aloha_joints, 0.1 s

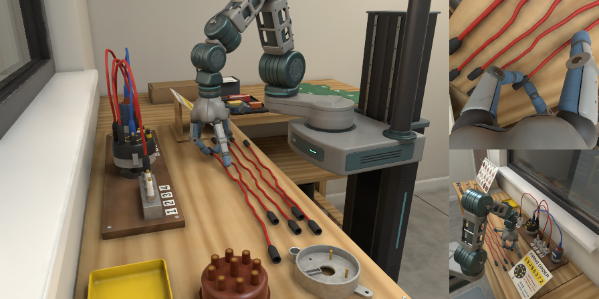R joints 51 -75 11 126 2 44 18, 445 -16 889, -1 -3 -100, 100 7 -1, 10, tips 0 -16 156, 111 0 148, 0 12 155, -111 0 149. Torso joints 574. Base. Camera 755 963 1283, -32 -88 -36, -94 34 -2
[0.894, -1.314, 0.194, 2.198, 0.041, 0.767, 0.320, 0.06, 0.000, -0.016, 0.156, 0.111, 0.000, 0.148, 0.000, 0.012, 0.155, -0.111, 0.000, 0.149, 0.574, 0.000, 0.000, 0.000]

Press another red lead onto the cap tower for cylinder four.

[0.888, -1.308, 0.089, 2.166, 0.052, 0.898, 0.322, 0.00, 0.000, -0.009, 0.152, 0.106, 0.000, 0.152, 0.000, 0.001, 0.148, -0.108, 0.000, 0.150, 0.574, 0.000, 0.000, 0.000]
